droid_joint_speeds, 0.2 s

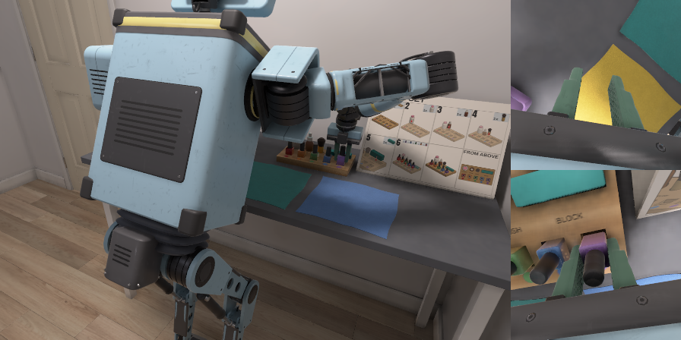R joints -41 118 48 119 82 -61 57, 447 -326 851, 12 1 -99, 0 -100 -1, 26. L joints 114 53 -77 140 90 -77 22, 366 124 995, 16 -36 -92, -91 -41 0, 31. Torso joints 407. Base. Camera -608 -497 1314, 80 39 -45, 44 -90 1

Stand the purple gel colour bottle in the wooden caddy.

[-0.01, 0.01, 0.00, -0.01, -0.01, 0.01, 0.01, 0.81, 0.00, 0.00, 0.00, 0.00, 0.00, 0.00, 0.00, 0.72, 0.000, 0.000, 0.000, 0.00]
